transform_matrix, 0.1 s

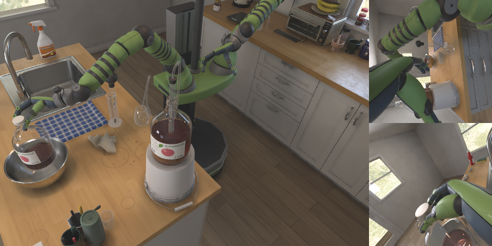R 209 -1081 337, 28 -87 -41, -94 -34 7, 35, tips 16 13 147, 24 62 145, 6 65 144. L 379 -199 340, 54 -54 -64, 71 71 0, 118, tips 15 35 137, 23 -120 138, 6 -120 138. Camera 1195 -1095 1125, -55 47 -69, 61 79 5
right matrix: 0.203 -0.937 0.284 0.209 -0.362 -0.341 -0.867 -1.081 0.910 0.073 -0.409 0.337; gripper: 0.035; thumb: 0.016 0.013 0.147; index: 0.024 0.062 0.145; middle: 0.006 0.065 0.144
left matrix: -0.452 0.708 0.544 0.379 0.455 0.707 -0.542 -0.199 -0.768 0.003 -0.641 0.340; gripper: 0.118; thumb: 0.015 0.035 0.137; index: 0.023 -0.120 0.138; middle: 0.006 -0.120 0.138

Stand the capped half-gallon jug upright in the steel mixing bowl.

right matrix: 0.201 -0.938 0.283 0.202 -0.364 -0.339 -0.867 -1.084 0.909 0.071 -0.410 0.302; gripper: 0.020; thumb: 0.022 0.047 0.146; index: 0.020 0.035 0.132; middle: 0.006 0.051 0.138
left matrix: -0.452 0.708 0.544 0.379 0.455 0.707 -0.542 -0.199 -0.768 0.002 -0.641 0.340; thumb: 0.015 0.037 0.136
